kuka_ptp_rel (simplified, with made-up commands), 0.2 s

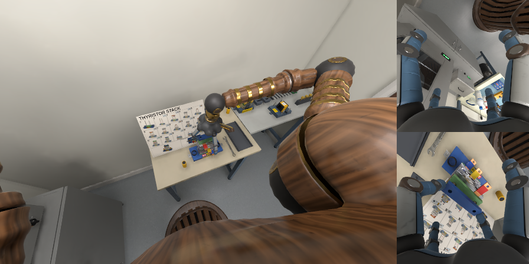R joints 63 91 -109 140 67 -77 -8, 483 -240 202, 14 -2 -99, 2 100 -1, 110, tips 0 -64 179, 116 0 177, 0 65 178, -116 0 177. L joints 7 110 59 143 -126 -91 -66, 128 526 514, 0 0 -100, 0 -100 0, 195, tips 0 110 179, 110 0 179, 0 -110 179, -110 0 179. Torso joints 474. Base. Head -22 55. Camera 103 -27 848, 53 -22 -82, -38 -93 0

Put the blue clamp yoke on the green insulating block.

R: PTP_REL {A1 -0.03, A2 -0.34, A3 -0.54, A4 -0.19, A5 -0.61, A6 0.11, A7 0.00}
R: GRIP(95.1)
